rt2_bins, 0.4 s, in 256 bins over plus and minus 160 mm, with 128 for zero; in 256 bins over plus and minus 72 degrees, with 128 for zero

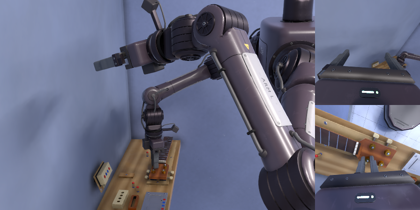R 491 -324 898, 0 0 -100, -44 90 0, 14. L 473 194 1429, 80 -53 -29, -54 -84 5, 110. Base. Camera 260 1003 1592, 15 -94 -31, -99 -15 -3

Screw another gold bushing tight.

0 128 128 128 128 128 39 238 128 128 128 128 128 128 0 128 128 128
